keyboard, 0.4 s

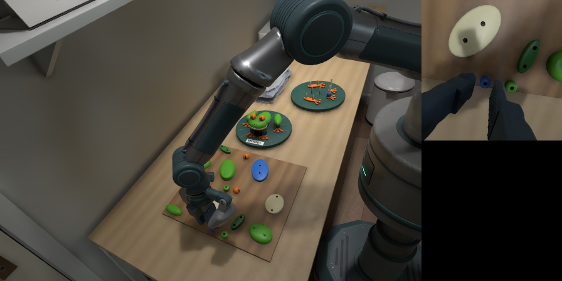R -125 694 415, 5 100 -3, 81 -5 -58, 25. Base. Camera 748, -12 66 74, 98 18 0

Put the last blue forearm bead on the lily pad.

> d1 f25 s1
